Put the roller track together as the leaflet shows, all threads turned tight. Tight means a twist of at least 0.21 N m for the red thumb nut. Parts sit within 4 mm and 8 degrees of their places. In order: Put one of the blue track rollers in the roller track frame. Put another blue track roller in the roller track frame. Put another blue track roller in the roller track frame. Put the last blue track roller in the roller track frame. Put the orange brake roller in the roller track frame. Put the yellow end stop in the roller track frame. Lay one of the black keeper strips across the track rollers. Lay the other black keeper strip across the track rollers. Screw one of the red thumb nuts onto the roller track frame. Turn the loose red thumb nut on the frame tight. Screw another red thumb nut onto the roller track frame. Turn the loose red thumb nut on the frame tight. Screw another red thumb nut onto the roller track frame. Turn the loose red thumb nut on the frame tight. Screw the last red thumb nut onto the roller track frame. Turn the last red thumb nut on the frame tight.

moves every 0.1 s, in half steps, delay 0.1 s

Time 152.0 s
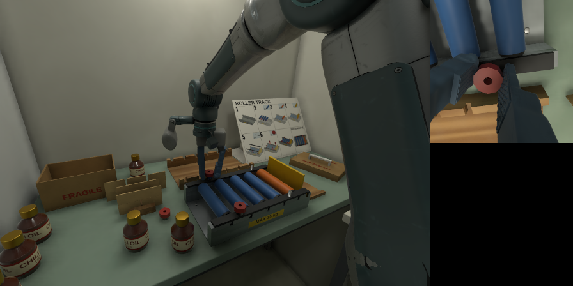C520 R495578384501600499402501518027e535477308

R505504515503620502500
R509504513502620501500
R510504511502620501500
R512504508503620502500
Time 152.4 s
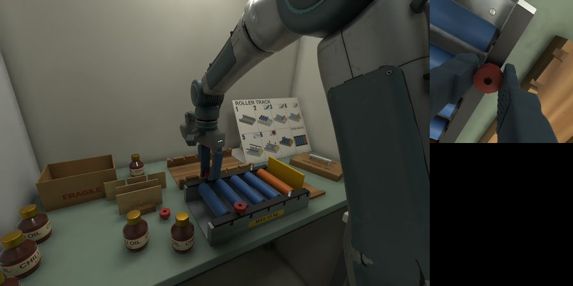C520 R497578387500600499452501588027e535478310

R514504504503620499500
R513504501503620499500
R514504497503622499500
R510504495502606501500
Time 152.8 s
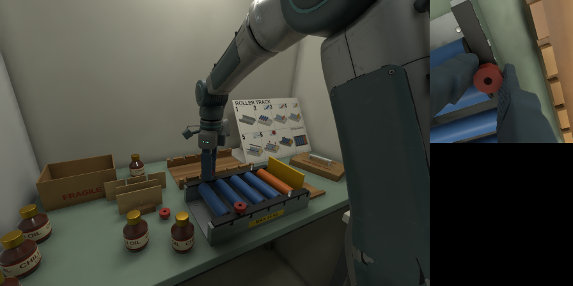C520 R500578387500600499538501592027e536477309

R508504495502578501500
R504502498501548498500
R501502498501522498500
hold
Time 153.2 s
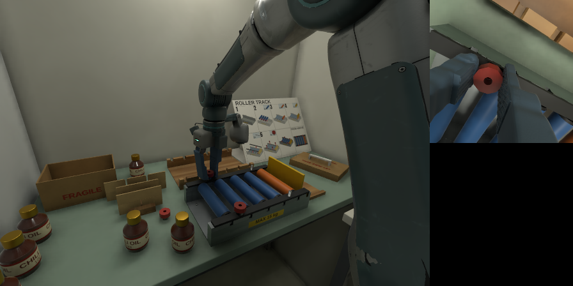C520 R501578386500600499578501563027e537476308

hold
R500504500502502501511
hold
hold
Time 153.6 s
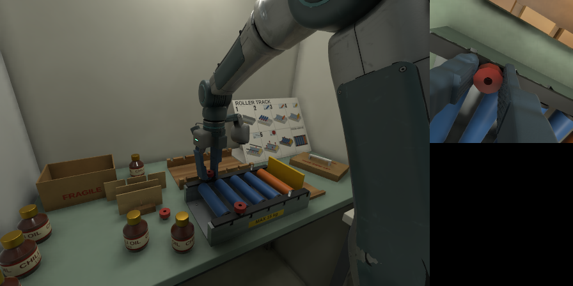C520 R501578386499600500578501562029e537476308

R500502500
R500500500500494500500
R498498503500458500500
R497498508501420498500
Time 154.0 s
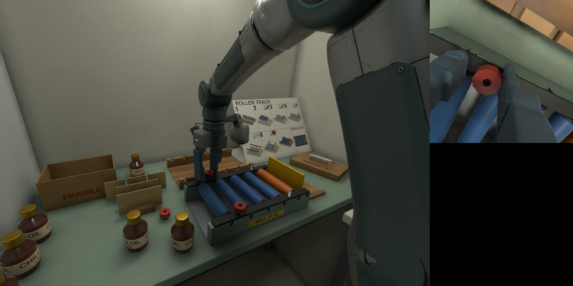C520 R501578387499600500569501572038e537477308

R491498506501396498500
R485500505500386500500
R483502501500382500500
R485502497500382500500
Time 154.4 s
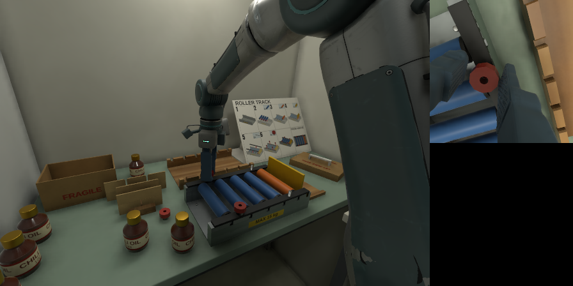C520 R498578388500600500493500600038e535478310

R485502493500382500500
R486500489500382500500
R488500485502382501500
R491500485502382501500
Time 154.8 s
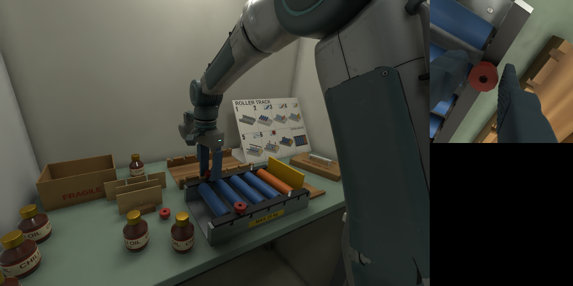C520 R495578386500600500418500557038e534477309

R495502482500382500500
R499502480498382499500
R503500481500382500500
R506500483500382500500
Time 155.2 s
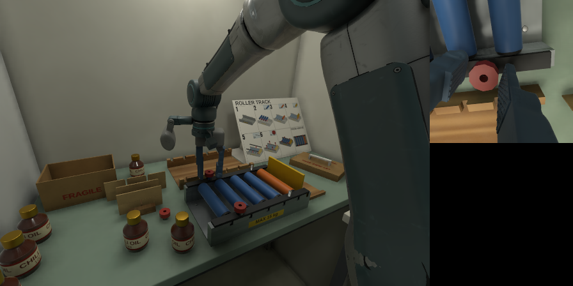C520 R494578383500600500404500471038e535476306

R510500485500382500500
R513502487500384500500
R516502489501384498500
R517500492501382498500
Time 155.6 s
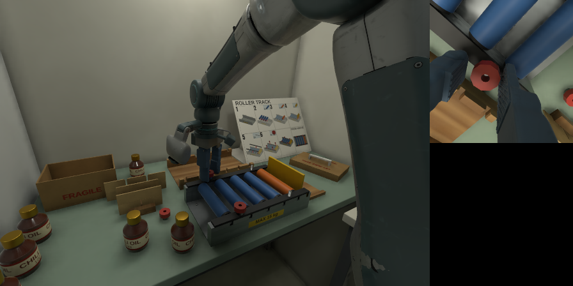C520 R497578380499600500463500407038e537475304

R518500495499382497500
R519502500499382497500
R518502505500382500500
R516500508500384500500
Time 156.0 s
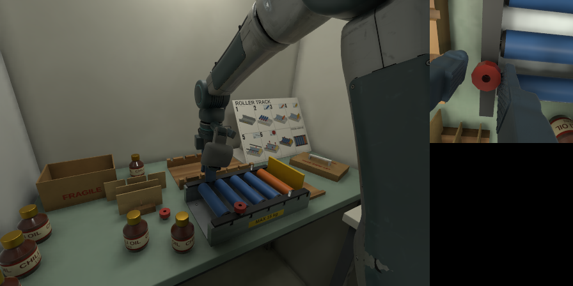C520 R500578380499600500549500413038e538475303

R510500511501390498500
R504502512501402498480
R502502508501440498500
hold
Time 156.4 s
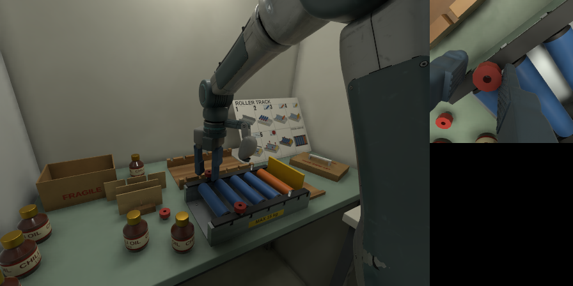C520 R502578382500600500593500464038e538475305

R497502501500498500500
hold
hold
hold
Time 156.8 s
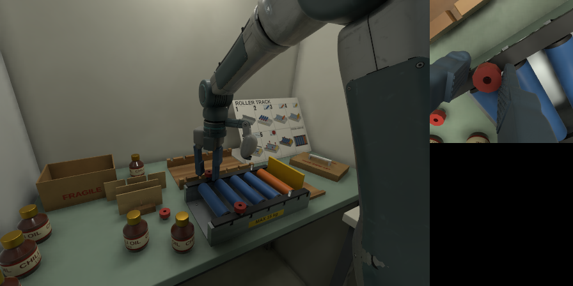C520 R502578383500600499594500465029e538475305

hold
R498502499502508501500
R496502495502544501500
R492502490502584501500
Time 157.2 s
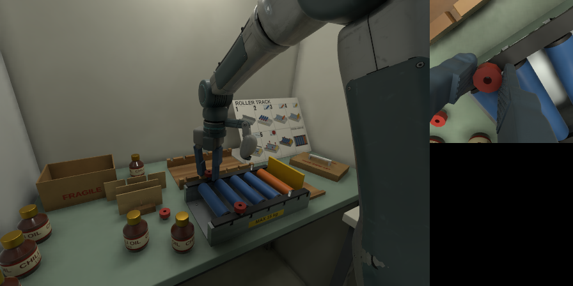C520 R502578382500600500588499453029e538475304

R489502491501606503500
R487502491501616503500
R483502494501620503500
R483502496501620503500
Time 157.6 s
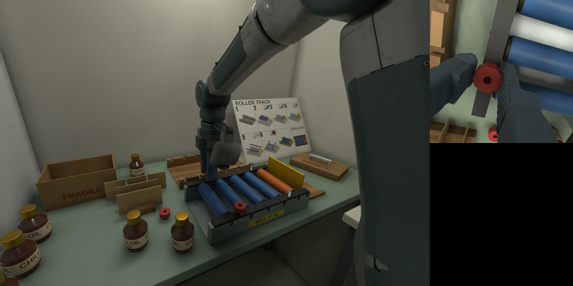C520 R499578380501600500524500403028e537475304

R483502501501620503500
R483502504501620503500
R483502508501620503500
R486502510501620503500
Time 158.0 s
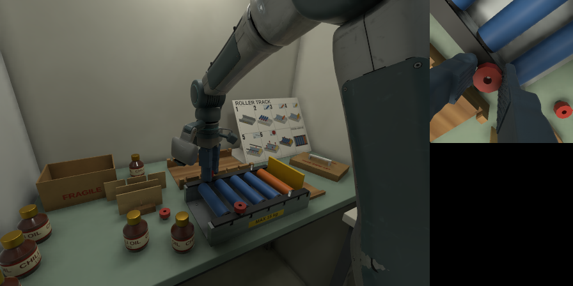C520 R496578381501600499439500421028e536476305

R489502514503620502500
R490502515503620502500
R495502516502620501500
R499502516502620501500
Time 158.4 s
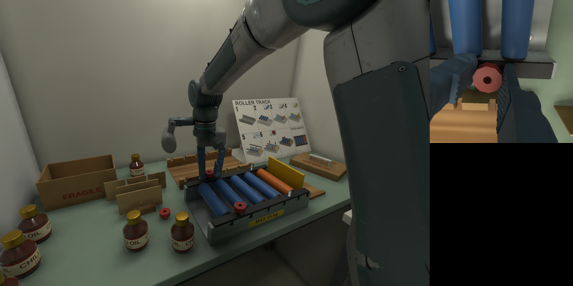C520 R495578383501600499400501499028e535477307

R502502516502620501500
R506502513503620502500
R509502513503620502500
R511502509502620501500
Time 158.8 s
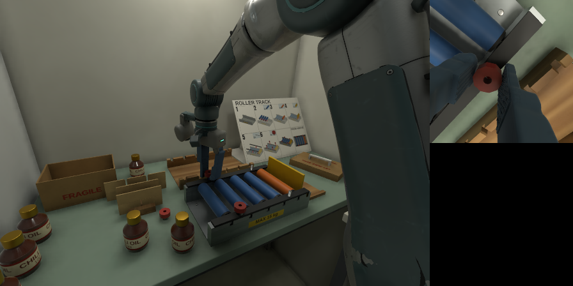C520 R496578386500600499437501578028e535477309

R513502506502618501500
R514502504502618501500
R514502500502620501500
R514502497501618498500
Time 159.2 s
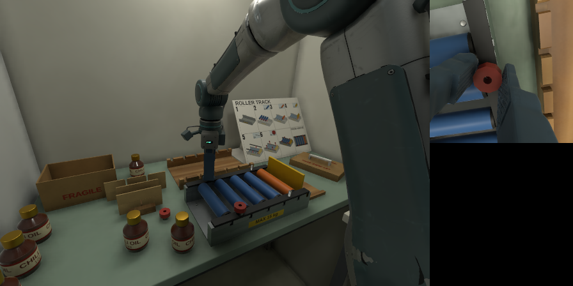C520 R499578387499600499521501598028e536477309

R512502493501612498500
R510502492500598500500
R506502494500560500500
hold
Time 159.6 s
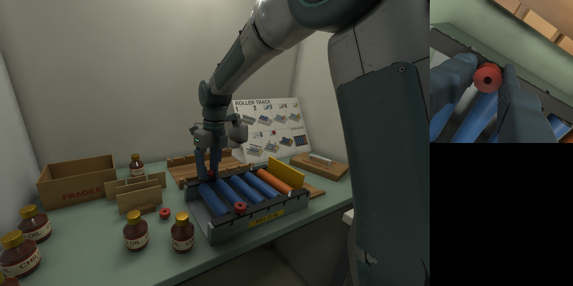C520 R501578386500600500578500563028e537476307

hold
hold
R500502500500500500510
hold
hold
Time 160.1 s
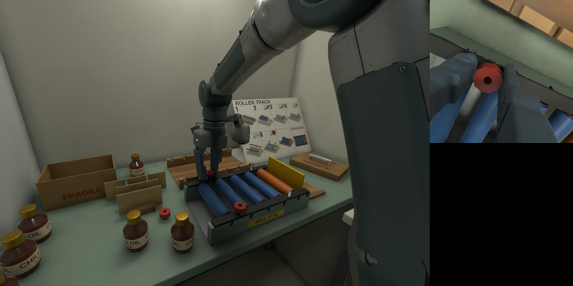C520 R501578386500600500579500561034e537476308

hold
R500500500500486500500
R501500503500460500500
R497502505500430500500
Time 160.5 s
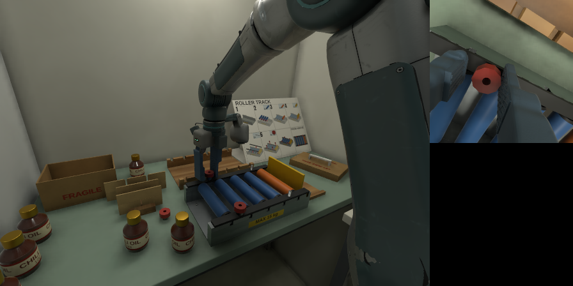C520 R501578387500600499570501572038e537477308

R491502506500402500500
R485502505503386499500
R483500501503382499500
R483500496500382500500
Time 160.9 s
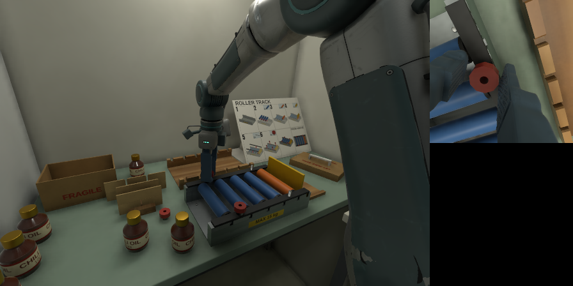C520 R498578388500600500496500600038e536477309

R484502495500382500500
R485502490500382500500
R488500485500382500500
R492500483500382500500
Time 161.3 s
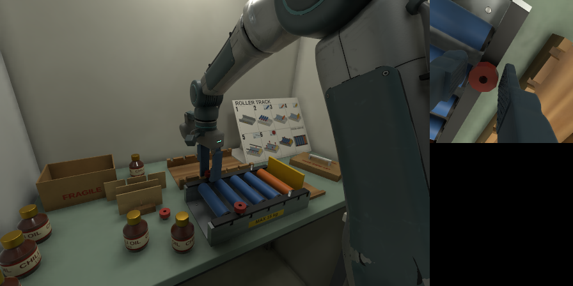C520 R495578386500600500419500559038e534477309

R495502482500382500500
R498502482500382500500
R502500482500384500500
R506500483500384500500
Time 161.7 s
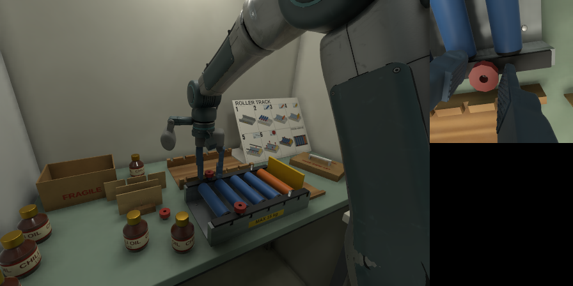C520 R494578383500600500403500474038e535476306

R511500483500382500500
R513502484500382500500
R515502488501382498500
R516500494501382498500
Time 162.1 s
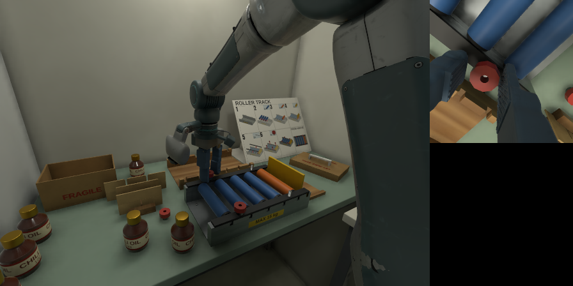C520 R496578380499600500460500408038e537475303

R519500496499382497500
R519502500499382497500
R518502505500382500500
R516500508500382500500
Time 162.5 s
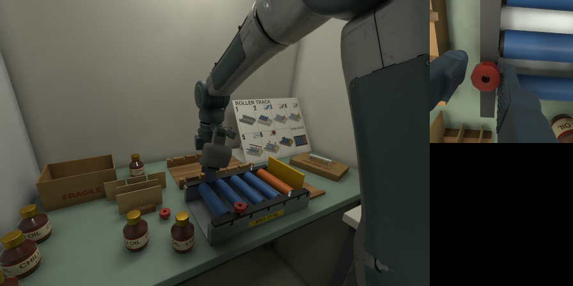C520 R500579380499600500547500412038e538475303

R513500509501382498500
R508502510501394498500
R502502511501416498500
R500500507501446498480
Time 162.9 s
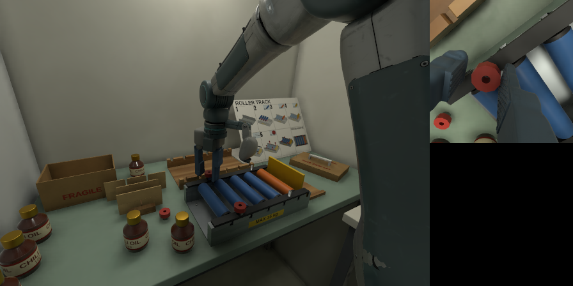C520 R502578383500600500596500470038e538475305

R499500502500478500500
R498500499500496500500
hold
R499502497500516500500
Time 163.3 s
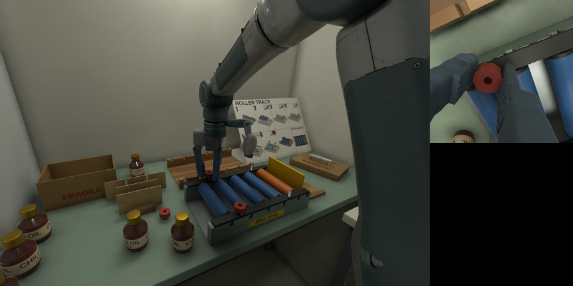C520 R502578383500600500598500480028e538475305

R499502494502540501500
R497502491500570500500
R494502487500598500500
R490502486499614502500
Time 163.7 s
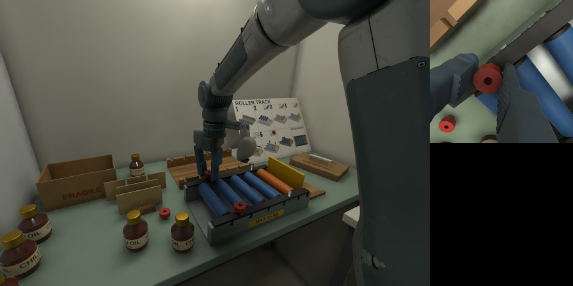C520 R501578382500600500576500436027e538475304

R488502490499618502500
R485502493499618502500
R483502496501618503500
R484502499501618503500
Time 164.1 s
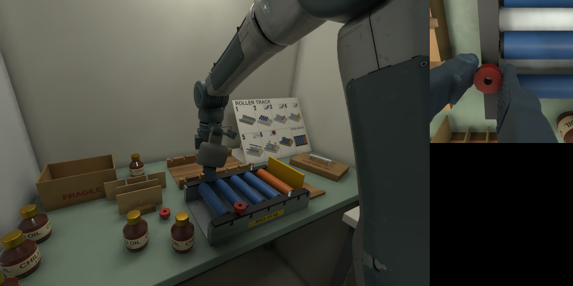C520 R499578380501600500497500400027e537475304

R483502504501618503500
R484502506501618503500
R486502510502616504500
R488502511502616504500
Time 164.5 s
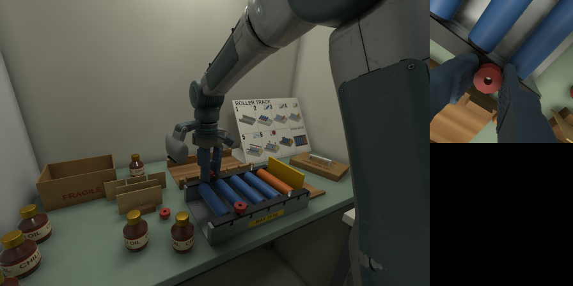C520 R496578381501600499420500440027e536476306

R491502513502618501500
R495502516502618501500
R499502516503618502500
R502502516503618502500
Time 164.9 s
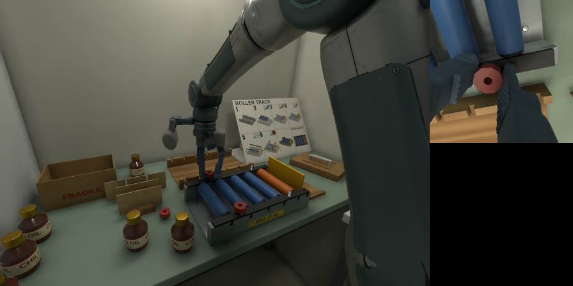C520 R495579384500600499403501524027e535477308

R506502513502618501500
R509502513502618501500
R511502509502618501500
R513502506502618501500
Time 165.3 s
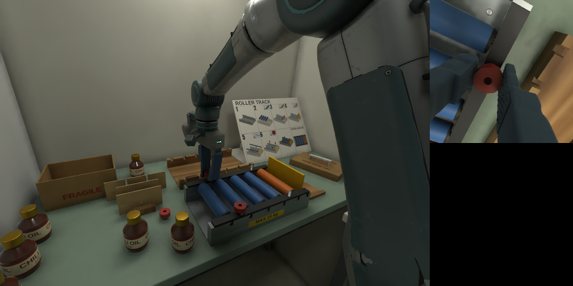C520 R497579387500600499458501591027e535477309

R514502504502618501500
R516502501502620501500
R515502495503620499500
R513502494501606498500
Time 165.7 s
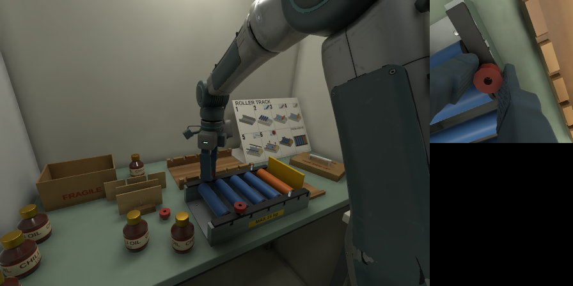C520 R500579387499600499546501589027e536477308

R509502494500582500500
R506502494500554500500
R504502498500524500500
hold
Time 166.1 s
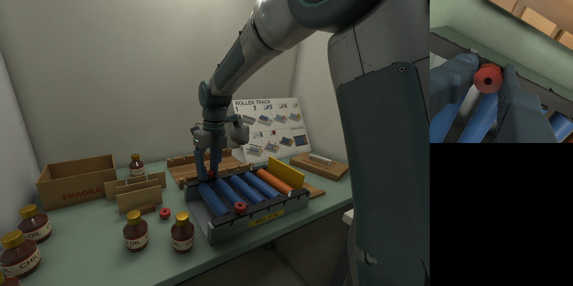C520 R501579386499600500579501562027e537476308

hold
R501502498500500500511
hold
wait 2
R500500500500492500500
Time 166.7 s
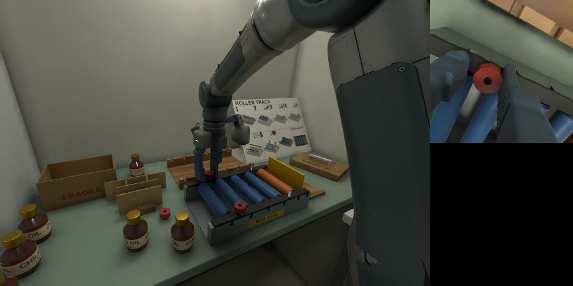C520 R501579386499600500579501561038e537476308

R500500504501456498500
R496500509501418498500
R490500508500394500500
R485502505500384500500
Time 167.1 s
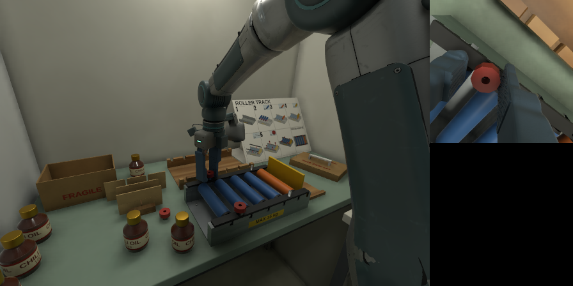C520 R500579388500600500547500589038e536477309

R484502499500382500500
R483500496500382500500
R484500492500382500500
R486502489500382500500
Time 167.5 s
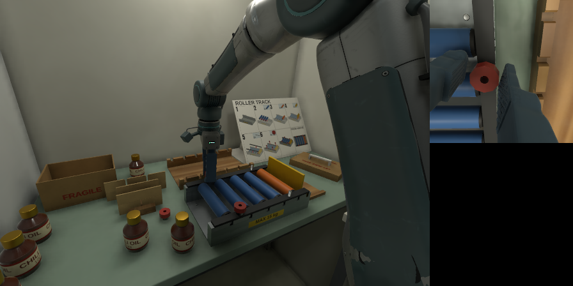C520 R497578388500600500460501592038e535478310

R490502486502382501500
R492500483502382501500
R495500482500384500500
R499500483498384499500
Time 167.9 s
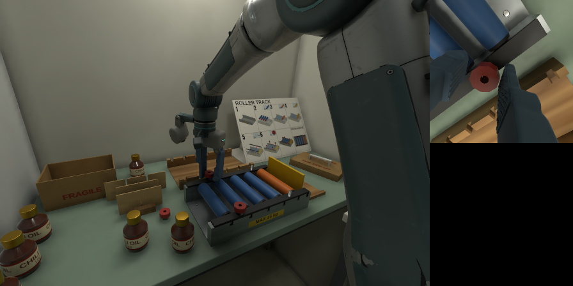C520 R494579385500600500403500526038e535477308

R503502481500382500500
R506500480500382500500
R510500485500382500500
R513502487500382500500
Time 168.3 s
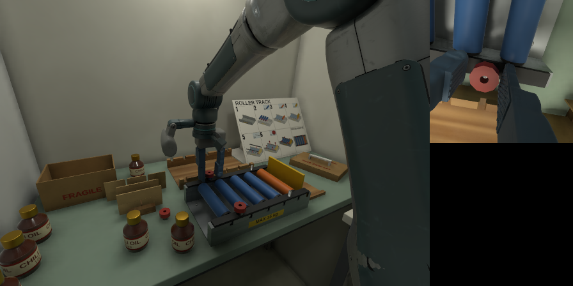C520 R495578381500600500419500441038e536476305

R516502489501382498500
R517500492501382498500
R518502498499382497500
R518500502499382497500
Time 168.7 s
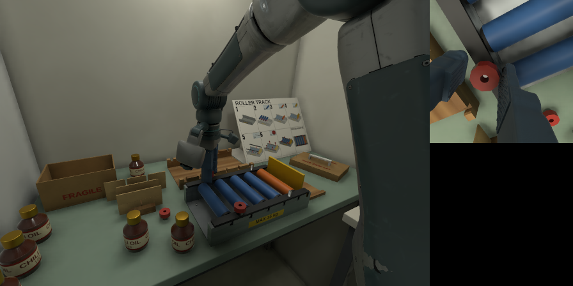C520 R498579379499600500496500400038e538475303

R517500504500382500500
R516500508500382500500
R514502511501382498500
R509502513501384498500
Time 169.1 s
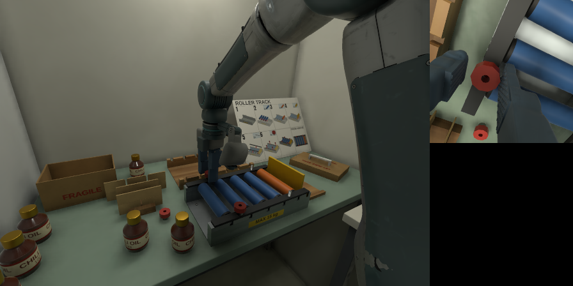C520 R502579381499600500576500435038e538475304

R504502512501390498500
R500502512501402498480
R498500506500440500500
R499500502500480500500
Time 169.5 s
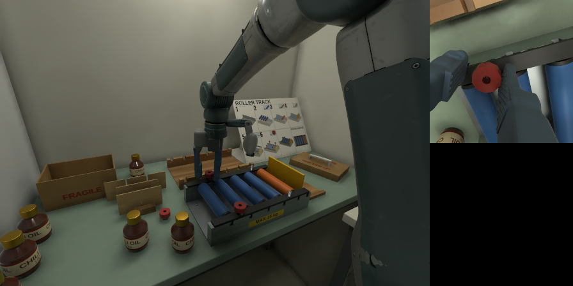C520 R502579384500600499600500506038e538476306

hold
hold
hold
R499500497502508501500
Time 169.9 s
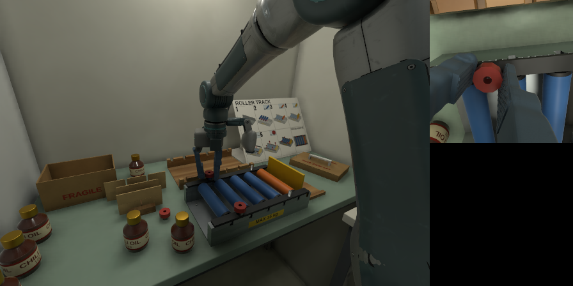C520 R502579384500600499600500509029e538476306

R500500493502544501500
R498500489500582500500
R497500486500606500500
R493500486499614502500
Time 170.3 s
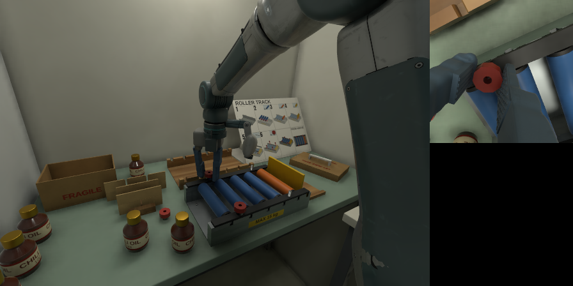C520 R502579382500600500590500457028e538475304

R490500489499618502500
R488500490499618502500
R485500493501618503500
R486500496501618503500
